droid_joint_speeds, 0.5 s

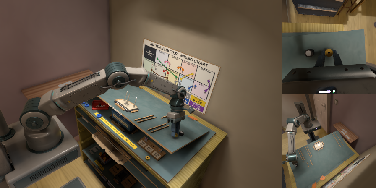R joints 29 59 6 60 -32 71 73, 599 -369 975, -28 -34 -90, -95 -3 31, 25. Torso joints 598. Base. Camera -61 -739 1700, 59 58 -56, 73 -68 7

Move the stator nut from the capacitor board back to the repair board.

[0.12, -0.57, 0.11, 0.88, -0.16, -0.65, -0.39, 0.81, 0.000, 0.000, 0.000, 0.000]
